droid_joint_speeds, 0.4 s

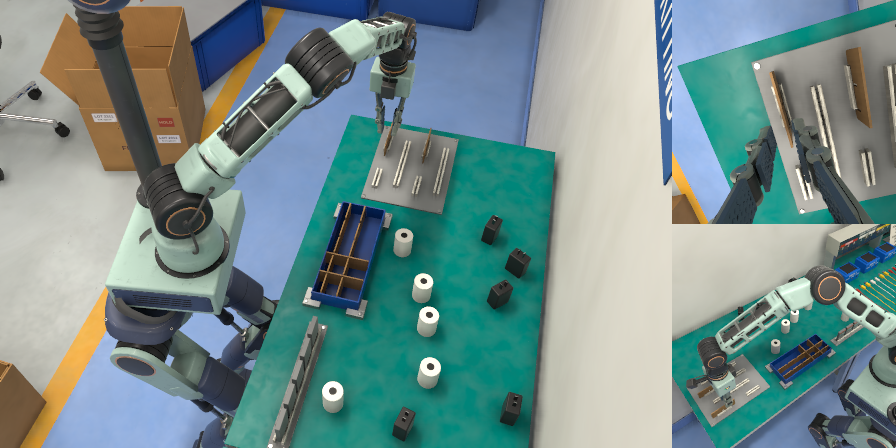R joints -30 51 36 76 -30 63 -11, 404 466 885, -1 0 -100, 99 -17 -1, 22. Torso joints 318. Base. Camera 405 -733 2000, -7 61 -79, 99 11 0

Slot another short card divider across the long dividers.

[-0.02, 0.02, 0.00, -0.04, 0.00, 0.02, -0.01, 0.84, 0.000, 0.000, 0.000, 0.000]
